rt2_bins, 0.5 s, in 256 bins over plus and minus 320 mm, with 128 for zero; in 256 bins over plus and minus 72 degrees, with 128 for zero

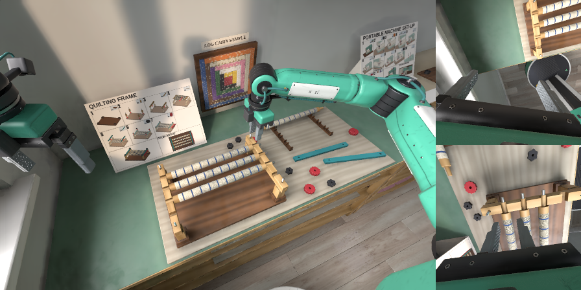R 600 -306 198, 0 1 -100, -94 34 0, 31. L 664 196 426, 0 0 -100, -71 -71 0, 110. Base. Camera 296 112 709, 52 -42 -75, -67 -74 -5

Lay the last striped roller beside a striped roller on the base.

0 135 75 128 128 128 128 183 128 128 128 128 128 128 0 128 128 128
